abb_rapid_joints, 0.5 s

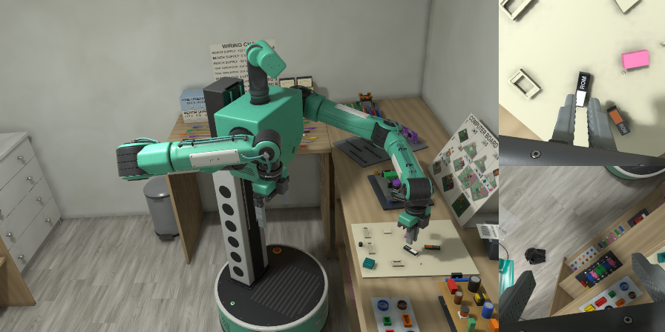R joints 15 115 4 120 121 -94 28, 383 -455 358, 0 0 -100, 0 100 0, 110. L joints 78 2 -83 62 77 -90 40, 669 -66 68, -1 1 -100, 34 94 0, 14. Torso joints 601. Base. Camera 932 -1242 1085, -53 68 -51, 82 56 -11
T_ROB_R: MoveAbsJ [14.7,114.8,4.2,119.5,120.7,-94.3,28.4], vmax, fine, tool0;
T_ROB_R: g_MoveTo 110.0;
T_ROB_L: MoveAbsJ [78.3,2.0,-83.3,62.3,76.8,-90.3,39.7], vmax, fine, tool0;
T_ROB_L: g_MoveTo 13.6;
Set_torso [601.3];
Set_base [0.0,0.0,0.0];

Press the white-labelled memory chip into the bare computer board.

T_ROB_L: MoveAbsJ [76.2,1.9,-83.9,61.4,75.2,-88.1,39.1], vmax, fine, tool0;
T_ROB_L: g_MoveTo 31.6;
